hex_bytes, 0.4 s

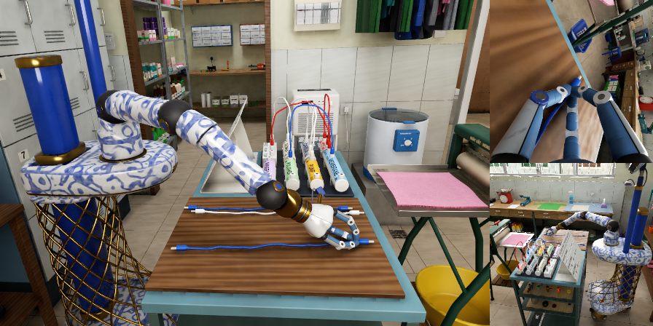R 262 515 734, 84 54 0, 27 -43 -86, 0, tips 0 -7 147, 4 3 145, -8 6 148. Base. Camera 1345, -1 37 93, 100 4 0

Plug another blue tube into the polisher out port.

9D98BB5F28A063F52CF218007AB85187984787D7A283A874800800800
